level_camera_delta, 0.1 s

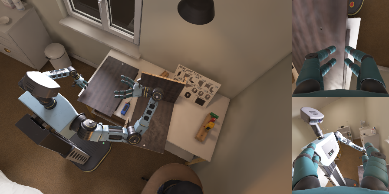R -68 988 495, -97 6 22, 23 30 93, 112, tips 18 -67 131, 19 66 131, -19 66 131, -19 -66 131. L -446 1639 810, 31 94 -15, -85 34 41, 20, tips 18 18 132, 19 -19 131, -19 -19 131, -19 19 131. Base. Camera 2448, 7 91 40, 100 -8 0

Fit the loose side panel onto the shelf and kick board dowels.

R454513567464492486500t500500500i500500500m500501500r500500500 L500500500500500500499i500501500m500501500 B500500500
